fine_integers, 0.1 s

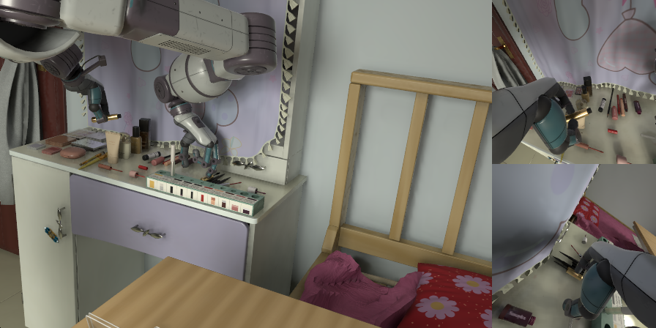R 724 -58 34, 0 12 -99, 0 -99 -12, 43, tips 21 14 150, 21 102 151, 9 54 93. L 611 207 147, 22 -26 -94, -78 -63 -1, 3, tips 24 -41 132, 27 -73 135, 9 -56 79. Base. Camera -440 -879 551, 82 46 -33, 51 -86 8
72437,-5763,3440,-30201,70,14,4335,2147,1435,15026,2126,10200,15115,876,5420,9266,61081,20689,14681,26744,-12758,4716,307,2442,-4113,13246,2689,-7300,13458,884,-5620,7898,0,0,0

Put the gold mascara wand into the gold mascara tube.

72438,-5019,3452,-30191,69,16,4356,2123,1364,15021,2130,10193,15121,878,5408,9223,61091,20702,14673,26741,-12756,4714,16,2527,-4715,12955,2789,-6706,13168,885,-5630,7900,8,4,-1
